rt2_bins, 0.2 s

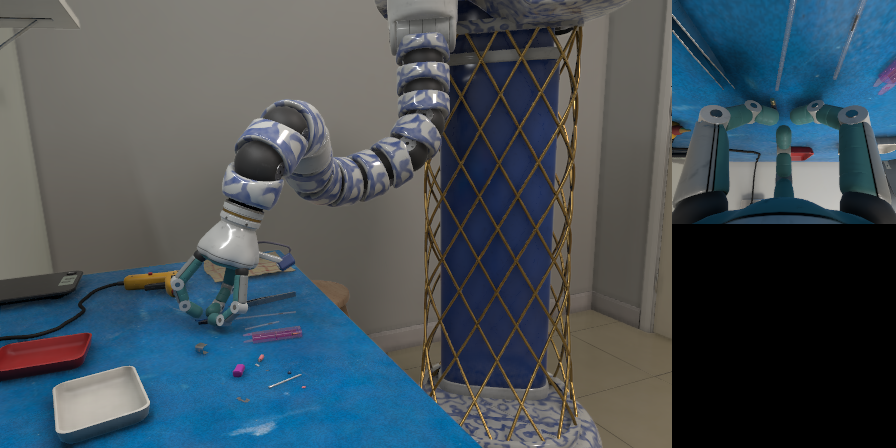R 775 -469 11, 23 -33 -91, 97 12 20, 15, tips 0 -15 132, 14 9 133, -14 8 132. Camera 1402 -108 290, -95 -24 -20, -23 97 -4

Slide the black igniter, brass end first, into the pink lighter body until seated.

0 126 126 129 128 128 128 225 128 128 129 128 128 128 128 128 128
